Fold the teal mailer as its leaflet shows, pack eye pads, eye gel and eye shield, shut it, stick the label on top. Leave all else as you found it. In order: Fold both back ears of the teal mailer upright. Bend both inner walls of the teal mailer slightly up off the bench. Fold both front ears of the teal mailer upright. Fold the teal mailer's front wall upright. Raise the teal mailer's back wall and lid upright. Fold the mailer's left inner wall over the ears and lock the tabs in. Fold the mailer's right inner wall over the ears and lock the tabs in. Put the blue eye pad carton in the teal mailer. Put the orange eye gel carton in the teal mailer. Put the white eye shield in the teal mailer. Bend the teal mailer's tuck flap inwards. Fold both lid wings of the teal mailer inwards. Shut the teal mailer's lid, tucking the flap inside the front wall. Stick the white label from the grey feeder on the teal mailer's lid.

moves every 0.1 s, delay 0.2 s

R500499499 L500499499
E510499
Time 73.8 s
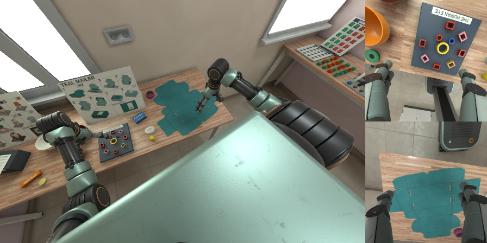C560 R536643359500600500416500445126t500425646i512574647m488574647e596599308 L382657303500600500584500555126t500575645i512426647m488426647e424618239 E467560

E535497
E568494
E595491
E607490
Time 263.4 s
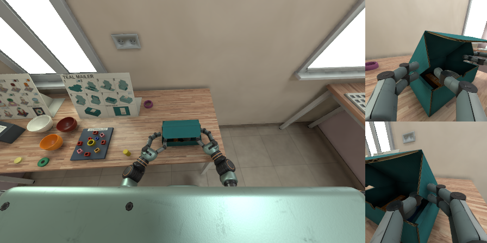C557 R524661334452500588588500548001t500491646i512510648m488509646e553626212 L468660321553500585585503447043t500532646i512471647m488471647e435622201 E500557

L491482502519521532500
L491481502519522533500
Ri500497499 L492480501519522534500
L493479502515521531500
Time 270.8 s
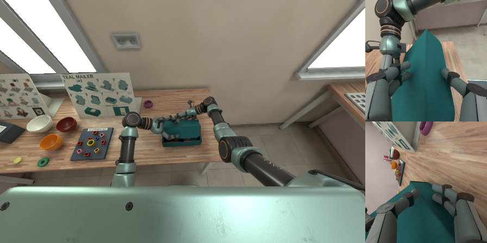C557 R489666361415553495547580537024t500478646i512520647m488520646e548611288 L490649332582555516505520402061t500540645i512462647m488462647e442630243 E500557

L500519498505500500500t500498501
L500516496t500498501i500501500m500501500
L500512496t500494500i500504500m500505500
L500508497t500487498i500508499m500511499
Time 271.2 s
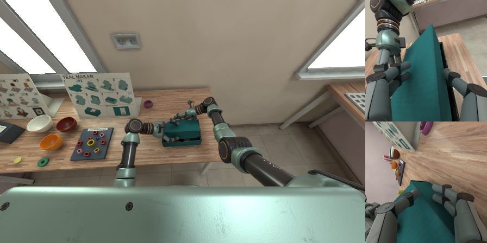C557 R489666361415553495547580537025t500478646i512520647m488520646e548611289 L490656332582553522505531405064t500542645i512462647m488460647e442630240 E500557

Rm500499500 L500505499t500480497i500513498m500517498
Lt500479496i500512498m500519498
Lt500488498i500505499m500514498
Lt500497499i500497500m500511499
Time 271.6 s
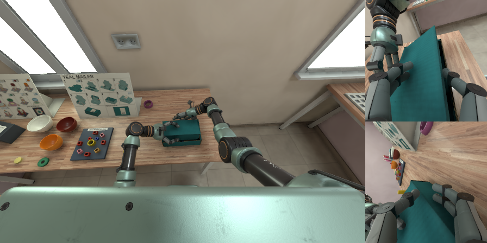C557 R489666361415553495547580537025t500478646i512520647m488520647e548611289 L490658332582552523506532406053t500536645i512471645m488460646e442630239 E500557

Lt500500499i500495501m500510499
L500503498t500502500i500493501m500507500
L500505497493500500500t500502500i500494501m500505500
L500506495489500500500t500501501i500495501m500505500
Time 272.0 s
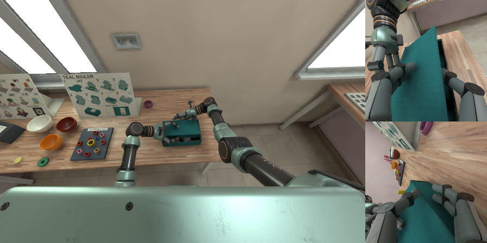C557 R489666361415553495547580537024t500478646i512520647m488520647e548611289 L490658332582552523506533406053t500536645i512471645m488460646e442630239 E500557

L500505494486500500500i500496500m500505500
L500504494484500500500t500498500i500497500m500505500
L500506494483500499500t500493499i500501500m500509500
L500508495485500499500t500492499m500511499
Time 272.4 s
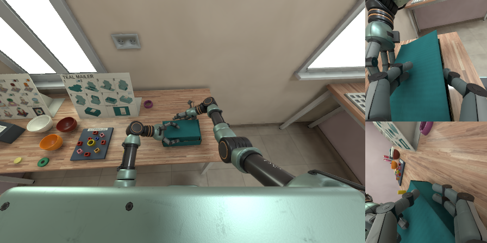C557 R490666361415553495547580537024t500478646i512520647m488520647e548611289 L490660330582554516506520402063t500541646i512465646m488457646e442630241 E500557

L500509495488500500500t500492499i500503500m500513499
L500506497491500500500t500503500i500496500m500504500
L500505497t500505501
Lm500502501
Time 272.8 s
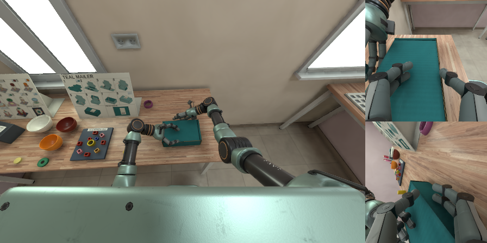C557 R490666360415553495547580537024t500478646i512520647m488520647e548611288 L490662329583555507506504400052t500534645i512467646m488461646e442630245 E500557

hold
hold
L500500500500500500500m500503501
hold
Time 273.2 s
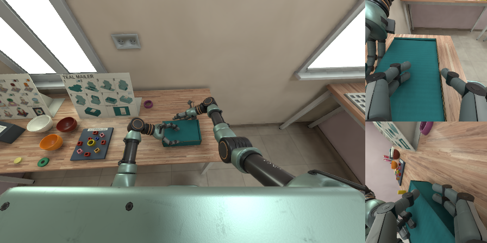C557 R489666361415553495547580537024t500478646i512520647m488520647e548611289 L490662329583555507506503400060t500539646i512462646m488461646e442630245 E500557

Lm500503501
hold
hold
L501503496496500501500
R501498498 L502505495495500501500m500501500
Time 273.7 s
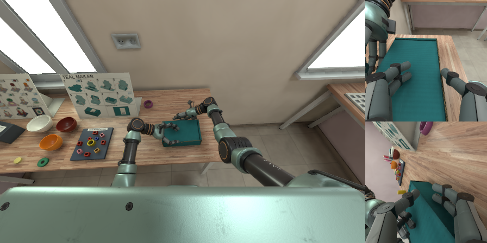C557 R490666361415553495547580537024t500478646i512520647m488520647e548611288 L490662329583555507506504400059t500539646i512462646m488463647e442630245 E500557

L501506495495500501500
hold
R500500499m500499500
Lm500504501
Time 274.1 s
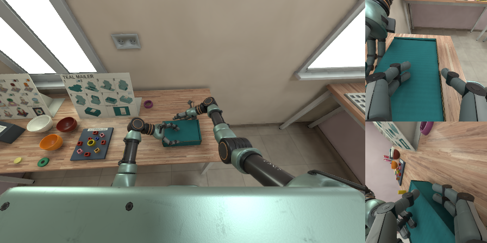C557 R490666361415553495547580537025t500478646i512520647m488521647e548611288 L490662329583556506507502400061t500539646i512462646m488460646e442630245 E500557

R501498500t500505500i500496500m500495500 L501505496t500496500i500504501m500506501
R506491506t500504499i500497499m500497499 L501496496t500488500i500512501m500512500
R512481513t500510496i500492497m500491497 L501484497t500488500i500512500
R520468511t500517493i500487495m500486495 L500465499499501500500t500488500i500512500m500512500
R527460504t500519491i500485494m500484494 L495455499503501500500t500494500i500506500m500511500
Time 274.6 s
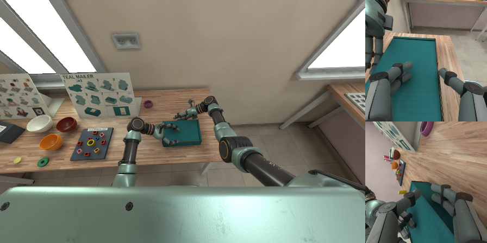C557 R492662363415553495547580537016t500484644i512516646m488516646e549609290 L490659328583556505506500400043t500530646i512471647m488469647e442630245 E500557

R531457497503499500500t500496502i500503502m500502501 L478463498513501501500t500494500i500505500m500505500
R531462492506496500500t500488506i500508504m500508504 L463481497523502501500i500504500m500506500
R534473484516490500500i500508504 L458492497525503501500t500494498i500505499m500504499
R535486476525484501500 L464498498521503500500t500499500i500502500m500503500
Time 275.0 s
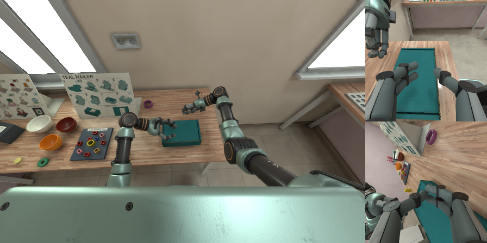C557 R504646363416553495547578542005t500489643i512511645m488511645e555613286 L482645328582556514504518402027t500522646i512478647m488477647e431630242 E500557

R538493472530480501500 L469501499519502500500
R540494470532479501500 L470501498520502501500
R540494469533478502500 L470501498520502501500
R538494469532479502500 L470500498519501501500
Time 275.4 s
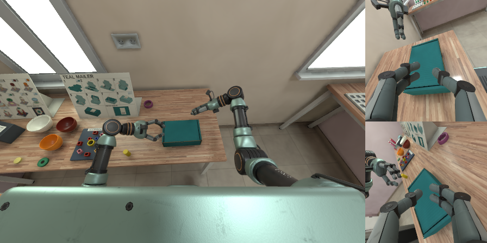C557 R520642352417555496530552580013t500484645i512515646m488514647e567620276 L467645327582551527500546411023t500521646i512480647m488480647e412625233 E500557

R539494470533479501500 L469501498520501501500
R538495470532479501500 L470501498520502501500
R539495469532478501500 L469502499520502501500
R537494470531479501500 L469501499519502501500
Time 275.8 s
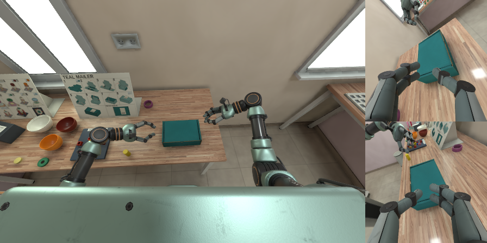C557 R537639340417556497502509600013t500484645i512515646m488514647e583622264 L455646327582542538497569428024t500521646i512480647m488480647e396616227 E500557

R531495476526483501500 L469501498519502501500
R521497483518488501500 L470501498519501501500
R510498491509493501500 L470501499520501501500
R503499497 L469501500520502501500
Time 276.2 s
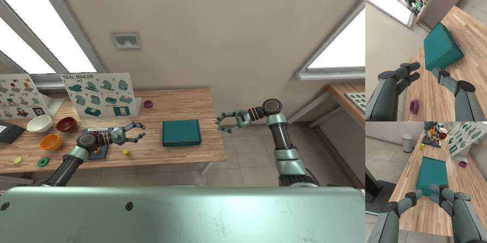C557 R549638330417556497478472593013t500484645i512515646m488514647e599617254 L441646328583532546495586450024t500521646i512480647m488480647e385608224 E500557

R500499500500500500500 L468501500520502501500
L469501499520502501500
L470501498520502501500
R501500498 L473500498518502501500
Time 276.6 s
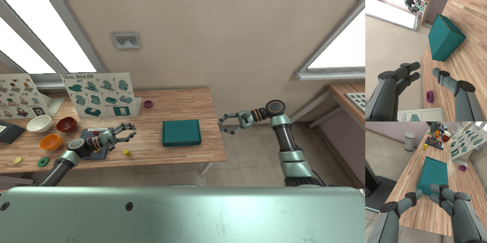C557 R550637330417556497476469592013t500484645i512515646m488514647e600617253 L428647328584519551492597476024t500521646i512480647m488480647e382604224 E500557

L484500499512501501500
L495499499
hold
L501499499
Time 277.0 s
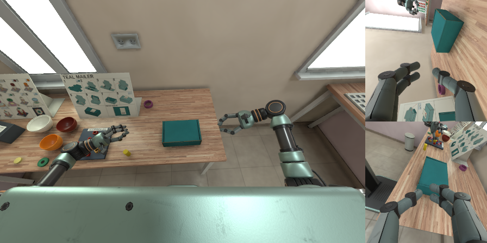C557 R550638329417556497476469592013t500484645i512515646m488514647e600617253 L421647327584511553491599494024t500521646i512480647m488480647e382605226 E500557

hold
hold
R500499500
hold
R501500500
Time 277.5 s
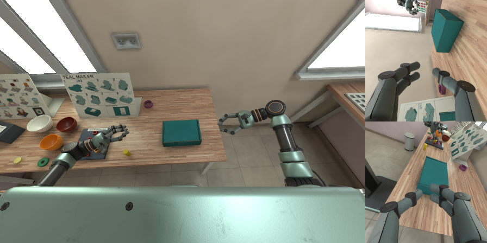C557 R550638330417556497476469592013t500484645i512515646m488514647e600617253 L421647328584511553491599493024t500521646i512480647m488480647e382605226 E500557

R501500499
hold
hold
B500501500
B501506501
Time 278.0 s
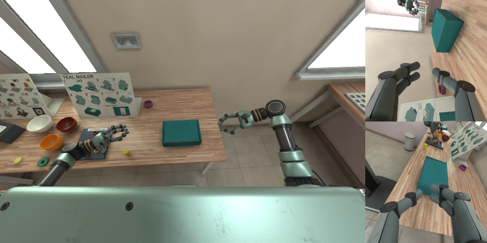C557 R550638330417556497476469592013t500484645i512515646m488514647e600617253 L421647328584511553491599493024t500521646i512480647m488480647e382605226 E500557

B502513502
B502520503
B503526505
B503532506
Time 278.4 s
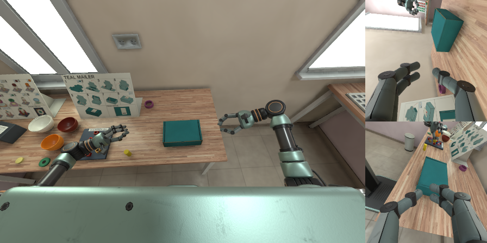C557 R550638330417555497476469592013t500484645i512515646m488514647e598617253 L420646328584511553491599493024t500521646i512480647m488480647e379605226 E500557

B504539507
B505544507
B506549508
B506553509
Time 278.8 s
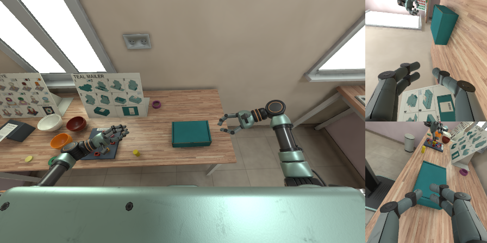C557 R550638330417555497476469592013t500484645i512515646m488514647e597617254 L420646328584511553491599493024t500521646i512480647m488480647e379605226 E500557

B506558510
B507562511
B507565512
B507570513
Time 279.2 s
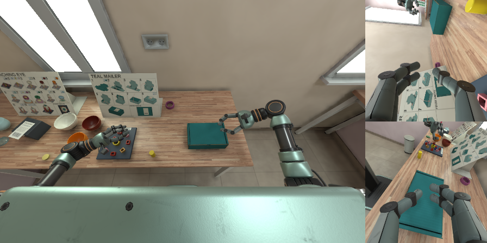C557 R550638330417556497476469592013t500484645i512515646m488514647e596617254 L420647327584511553491599493024t500521646i512480647m488480647e378605226 E500557

B507571512
B508574512
B508574513
B508573513
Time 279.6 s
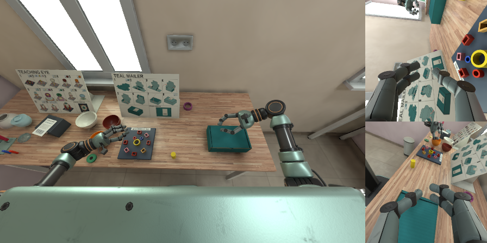C557 R550638330417556497476469592013t500484645i512515646m488514647e596617254 L420647328584511553491599493024t500521646i512480647m488480647e378605226 E500557

B508574513
B508573512
B507572513
B507571513
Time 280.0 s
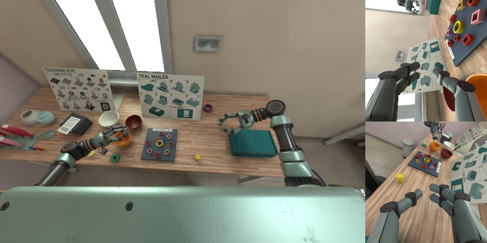C557 R551638330417556497476469592013t500484645i512515646m488514647e597617254 L421647327584511553491599493024t500521646i512480647m488480647e378605226 E500557

B507567512
B507564511
B507560510
B506557510
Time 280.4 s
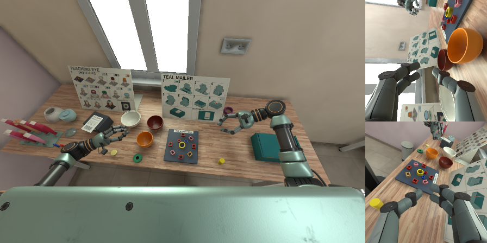C557 R551638330417556497476469592013t500484645i512515646m488514647e598617254 L421647327584511553491599493024t500521646i512480647m488480647e379605226 E500557

B506553509
B505548508
B505541507
B504537507
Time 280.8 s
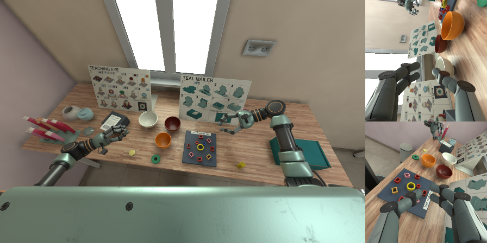C557 R551638330417556497476469592013t500484645i512515646m488514647e598617253 L421647327584511553491599493024t500521646i512480647m488480647e380605226 E500557

B503530505
B503524504
B502517503
B501510502
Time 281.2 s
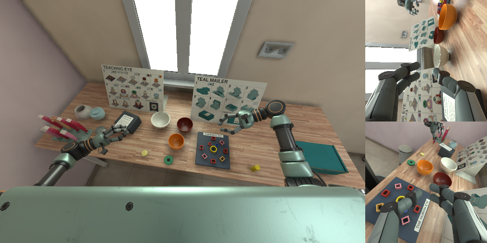C557 R551638330417556497476469592013t500484645i512515646m488514647e600617253 L421647327584511553491599493024t500521646i512480647m488480647e382605226 E500557

hold
hold
hold
hold
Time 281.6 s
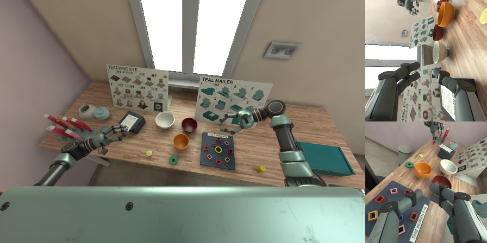C557 R551638330417556497476469592013t500484645i512515646m488514647e601617253 L421647327584511553491599493024t500521646i512480647m488480647e383605226 E500557

hold
L497499499
L489499500
L479499502
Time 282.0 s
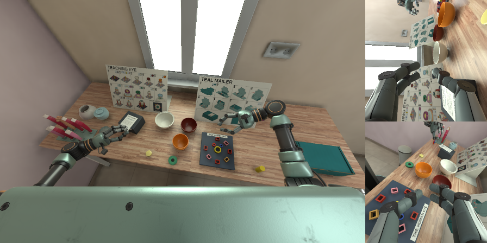C557 R551638330417556497476469592013t500484645i512515646m488514647e600617253 L421647328584511553491599493024t500521646i512480647m488480647e382605226 E500557

L473499504
L472499503
L471499503501500500500
L470500504
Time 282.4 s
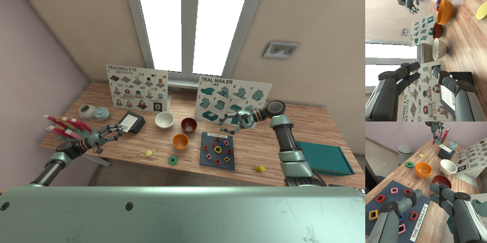C557 R550638330417556497476469592013t500484645i512515646m488514647e600617253 L411647329584511553491599493024t500521646i512480647m488480647e380604230 E500557

L466504506
L466510507
L480522508
L499533510
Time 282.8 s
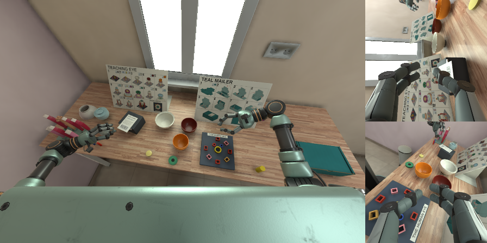C557 R550638330417556497476469592013t500484645i512515646m488514647e600617253 L398648331584511553491599494024t500521646i512480647m488480647e381605240 E500557

L512537511
L519533511
L521520511
L521509511
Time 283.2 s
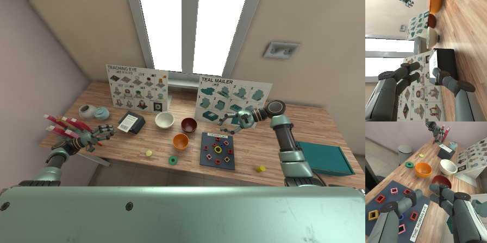C557 R551638330417556497476469592013t500484645i512515646m488514647e600617253 L397661335585510553492599494024t500521646i512480647m488480647e391611255 E500557

L516503508
L512501506500500500500
L506500503
hold
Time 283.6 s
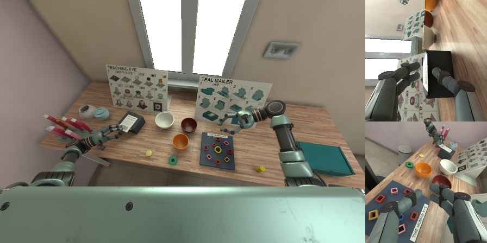C557 R550638329417556497476469592013t500484645i512515646m488514647e600617253 L405666340584510553491599494024t500521646i512480647m488480647e394613258 E500557

hold
hold
Lt500495500i500505500m500505500
Lt500494500
Lt500494500i500505500m500506500
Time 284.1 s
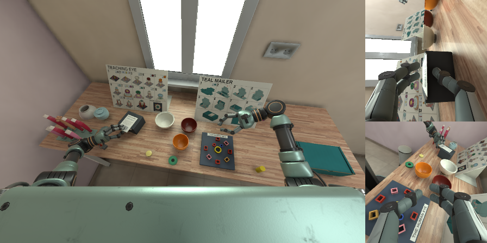C557 R550638330417556497476469592013t500484645i512515646m488514647e600617253 L406666341585510552491599494023t500521646i512480647m488480647e395613258 E500557

Lt500494500i500505500m500506500
Lt500494500i500505500m500506500
Lt500494500i500506500m500506500
Lt500494500i500506500m500506500
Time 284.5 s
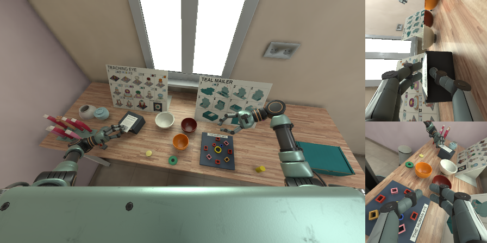C557 R550638330417556497476469592013t500484645i512515646m488514647e600617253 L406666341584510552491599494009t500513646i512486647m488487647e395613258 E500557

Lt500495500i500506500m500506500
Lt500498500i500503500m500502500
Lt500495497i500504498m500504497
Lt500490495i500507496m500508496
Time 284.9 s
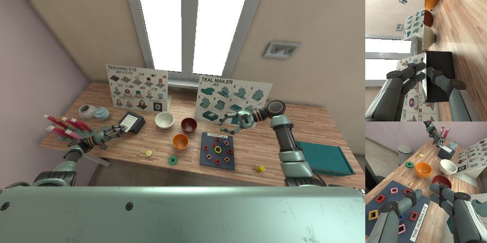C557 R550638330417556497476469592013t500484645i512515646m488514647e600617253 L406666341584510552491599494000t500508646i512492647m488492648e395613258 E500557

Lt500487493i500509495m500510495
hold
R499499500 Li500510496m500510496
R495501506500502500500 L500497499t500488494m500510496
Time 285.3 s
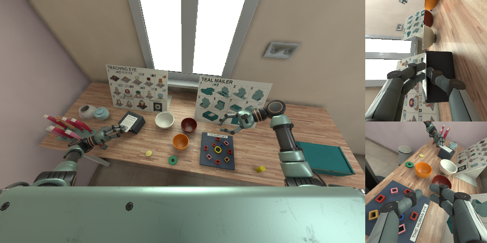C557 R550638330417556497476469592013t500484645i512515646m488514647e600617253 L406666341585510552491599494000t500507645i512493646m488493647e395613258 E500557

R490503513500505500500 L500495499i500509496
R482506524500509500500 L499492499
R476509533501511500500 L499488498
R473510537501513500500 L498481496
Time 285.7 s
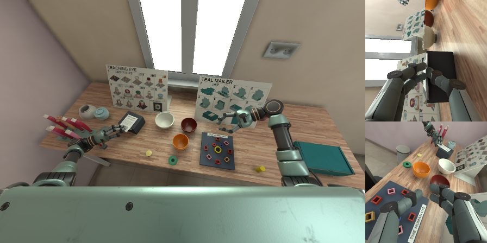C557 R548639334417556500480470593013t500484645i512515646m488514647e595619256 L406665341585510552491599494000t500506645i512493646m488494646e394613256 E500557

R473509536500513499500 L497475493
R473509535500513499500 L496464490
R474509535501513500500 L497456488
R479507529501510500500 L503456490
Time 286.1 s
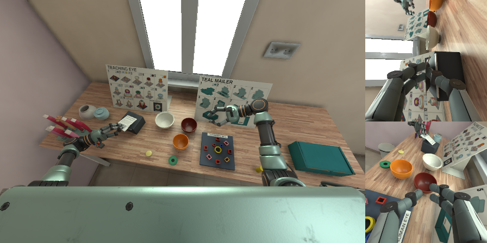C557 R536643350419556515497469595013t500484645i512515646m488514647e580623263 L405656339584511552491599494000t500506645i512493646m488494646e388611245 E500557

R486504520500507500500 L514464494
R495501509500504500500 L532479502
R499501502 L547490508501499500500
L556495511
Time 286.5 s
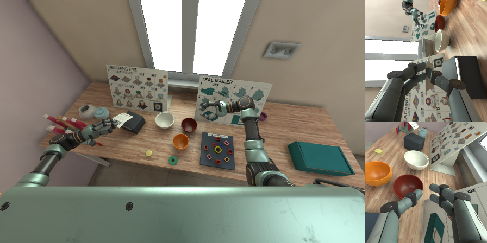C557 R528646361421556525509470595013t500484645i512515646m488514647e572623267 L408641336584511552491599494000t500506645i512493646m488494646e380604235 E500557

L555497512500499500500
L554498512500499500500
L554498512500499500500
R501499499 L554497512500499500500
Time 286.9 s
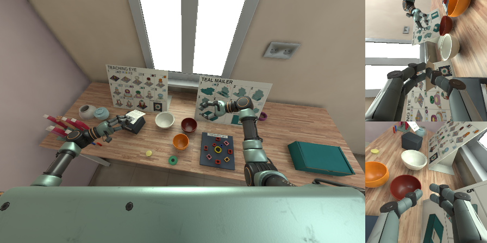C557 R528647361421556526510469595013t500484645i512515646m488514647e572623267 L431639342584510554491599494000t500506645i512493646m488494646e390613234 E500557

L555497512500499500500
L554498512500499500500
L554498512
L555498512500499501500
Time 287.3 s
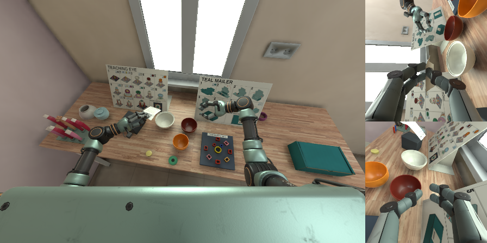C557 R528647361421556526510469595013t500484645i512515646m488514647e572623267 L454639347583510555492599494000t500506645i512493646m488494646e408624236 E500557

L555498512500499501500
L554498511
L553498511500499500500
L544498509
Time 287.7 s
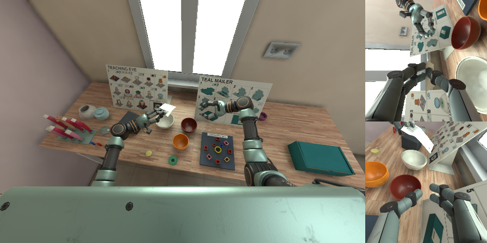C557 R528647361421556526510469595013t500484645i512515646m488514647e572623267 L477638353582510557492599494000t500506645i512493646m488494646e432630241 E500557

L531499506
L516499503
hold
hold
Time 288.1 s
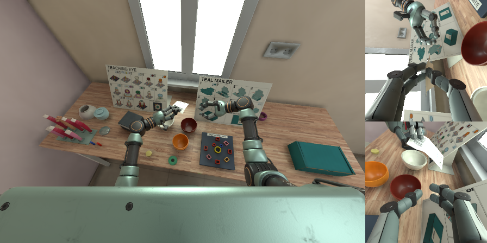C557 R528647361421556526510469595013t500484645i512515646m488514647e571623267 L493638356581510557492599494000t500506645i512493646m488494646e446630243 E500557

hold
hold
hold
B499499500
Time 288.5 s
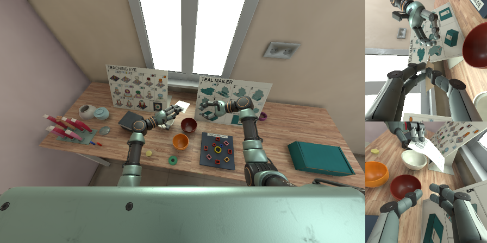C557 R528647361421556526510469595013t500484645i512515646m488514647e572623267 L494638357581510557492599494000t500506645i512493646m488494646e446630244 E500557

B498496501
B497491501
B495485502
B492480502
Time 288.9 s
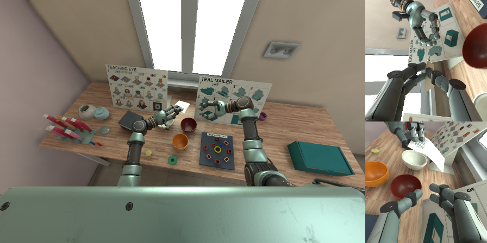C557 R528647361421556526510469595013t500484645i512515646m488514647e573623267 L494638357581510557492599494000t500506645i512493646m488494646e447630243 E500557

Li500510496 B490476503
B489472504
B488468505
B486463505
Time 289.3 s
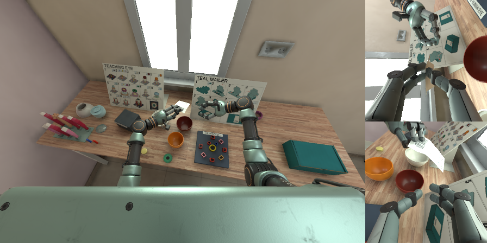C557 R528647361421556526510469595013t500484645i512515646m488514647e572623267 L494638357581510557492599494000t500506645i512493646m488494646e446630243 E500557

B484460505
B482456506
B481451507
B480448507
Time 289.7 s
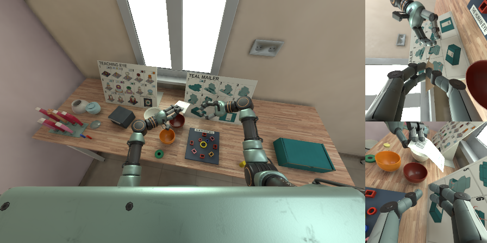C557 R528647361421556526510469595013t500484645i512515646m488514647e572623266 L494638356581510557492599494000t500506645i512493646m488494646e447630243 E500557

B479444508
B477441508
B476438508
B475436509
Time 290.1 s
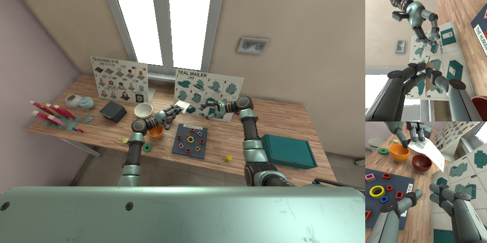C557 R528647361421556526510469595013t500484645i512515646m488514647e572623267 L494638357581510557492599494000t500506645i512493646m488494646e446630243 E500557

B475435509
B474433509
B473431509
B473429510
